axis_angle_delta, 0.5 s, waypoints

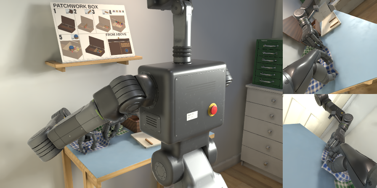R 472 59 35, 0 38 -93, 0 93 38, 0, tips 16 45 121, 23 58 124, 6 55 123, -10 43 56, -22 42 51. L 459 183 18, 0 -3 -100, -9 100 -3, 36, tips 15 -21 124, 24 -73 126, 7 -72 125, -10 -40 66, -21 -39 60. Base. Camera -631 630 604, 79 -56 -26, -59 -81 -2

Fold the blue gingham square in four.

right position: 0.0 0.0 0.0; gripper: 0.0; thumb: 0.1 0.7 -0.2; index: -0.1 -0.6 -0.2; middle: 0.0 -0.3 -0.2; ring: 0.0 0.0 0.0; little: 0.1 -0.1 0.0
left position: 0.0 -0.1 -0.4; rotation: 0.15 -0.99 -0.03 0.1; gripper: 2.9; thumb: 0.1 -0.6 -0.1; index: -0.1 0.5 -0.1; middle: 0.0 0.3 -0.1; ring: 0.0 0.0 -0.1; little: 0.0 0.0 -0.1
base: 0.0 0.0 0.0
